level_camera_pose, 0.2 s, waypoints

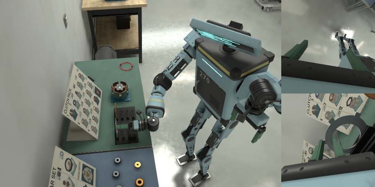R -146 1106 807, -100 1 -9, -4 86 50, 26. L 405 772 553, 0 100 0, -43 0 90, 110. Base. Camera 1217, -1 71 70, 100 1 0
R463776452400501491496586550026 L601693388500600500457500590110 B500500500

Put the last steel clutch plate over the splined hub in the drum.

R463770451400501491496586550013
